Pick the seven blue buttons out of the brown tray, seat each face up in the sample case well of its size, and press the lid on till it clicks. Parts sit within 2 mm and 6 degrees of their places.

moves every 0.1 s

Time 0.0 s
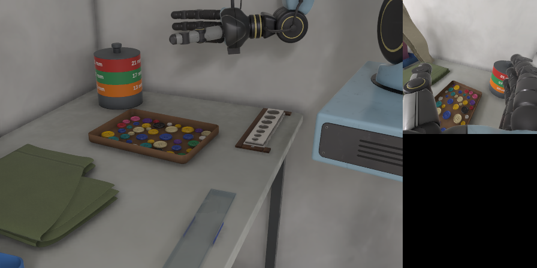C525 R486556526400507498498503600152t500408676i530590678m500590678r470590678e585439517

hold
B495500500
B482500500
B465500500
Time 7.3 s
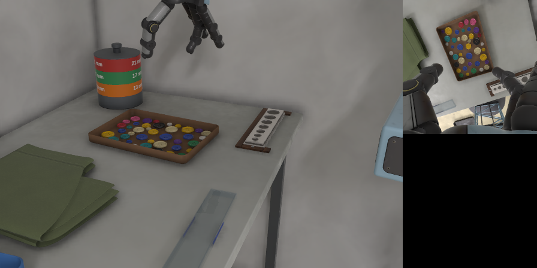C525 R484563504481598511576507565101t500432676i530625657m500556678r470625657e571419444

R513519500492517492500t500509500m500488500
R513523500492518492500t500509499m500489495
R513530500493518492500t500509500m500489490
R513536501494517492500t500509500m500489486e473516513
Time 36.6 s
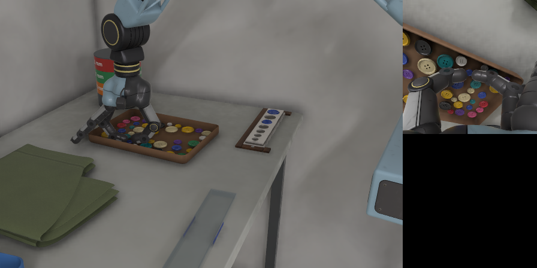C525 R456620496497600500400497505007t500483658i530625657m500513660r470621660e524469443

Rt500500499i500498501m500499499r500503498
Ri500497503m500499498r500501499
Ri500495504r500499500
Ri500494505r500497502
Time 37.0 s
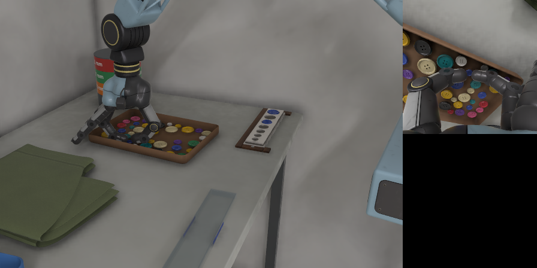C525 R456620496497600500400497505007t500483658i530623659m500513660r470621660e524469443

Ri500497502r500495504
Rt500501500m500498500
Ri500505496r500497503
R500498500
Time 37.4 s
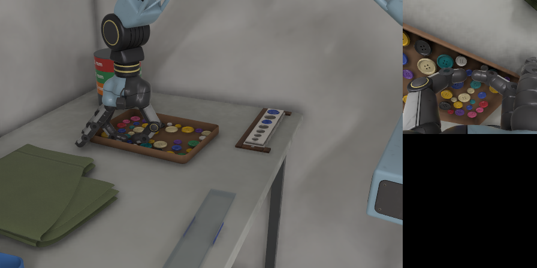C525 R456620496497600500400497505007t500482658i530614666m500513660r470617663e524469443

R500494500m500498499
R500489500r500501499
R500484500r500502498
R502478500
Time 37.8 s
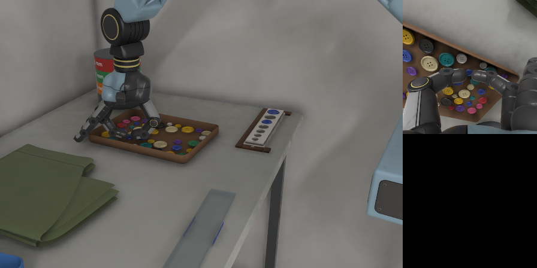C525 R456616496497600500400497505007t500482658i530616664m500513660r470617663e525467442

R504472499r500499501
R514473497502500503500
R528481494506500508500
R539489492509500512500r500501499
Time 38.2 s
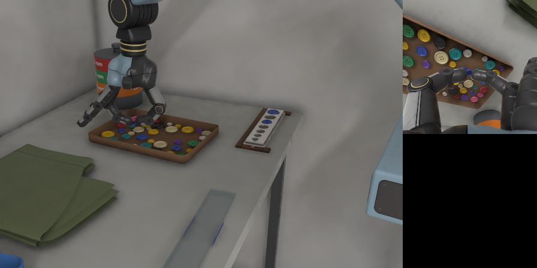C525 R461607495492600504400492505007t500482658i530617664m500513660r470617664e534458439

R541494492511500514500
R540497492512500514500
R542498491513500514500r500499501
R547497491512500512500
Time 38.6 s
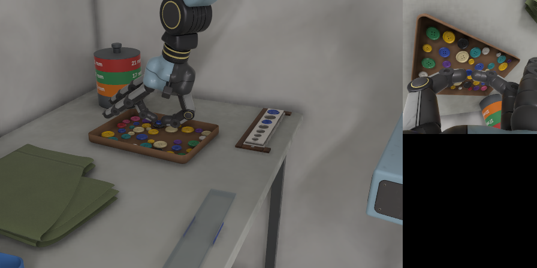C525 R475605492475595518403474503007t500482658i530617664m500513660r470618663e551445436

R552498491509501508500
R555499492504501501500r500502498
R555500493497500493500
R554501496492500487500
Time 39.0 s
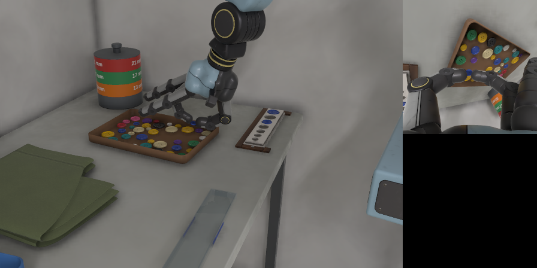C525 R499603488469591526405468500007t500482658i530617664m500513660r470618663e565438436

R554502499490500485500r500498501
R554503502490500485500e510496501
R554506507489500486500e505498509
R549509512488499487500e498503516
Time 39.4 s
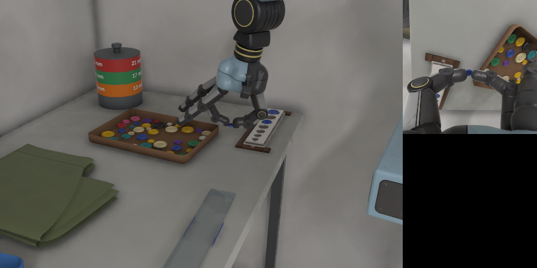C525 R521605488486598514401486503007t500482658i530617664m500513660r470616664e570435438

R541513518488499489500e491507523
R530515519491500492500
R518518516494500495500
R509515510
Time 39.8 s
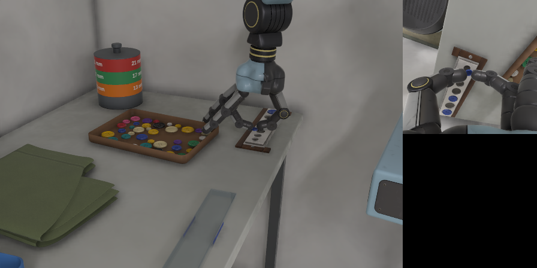C525 R534610494497600501400497503007t500482658i530617664m500513660r470616664e567438447

hold
R501502501
hold
hold
